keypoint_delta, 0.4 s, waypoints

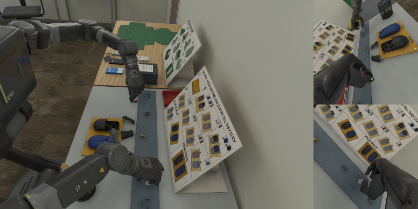R 22 653 371, 6 100 2, 95 -6 29, 5, tips 17 33 106, 18 61 108, 6 43 74, -10 40 66, -21 39 59. L -71 615 761, -1 100 0, -39 -1 92, 2, tips 15 -35 124, 16 -57 125, 7 -45 63, -11 -43 56, -22 -42 51. Base. Camera 1493, 5 65 76, 100 -7 0

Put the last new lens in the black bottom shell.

R501503486501501501502501497t500500500i500500500m500500500r500500500l501500499 L500500501501501495498501504t501491497i501509497m500500500r501500501l500500500 B500500500
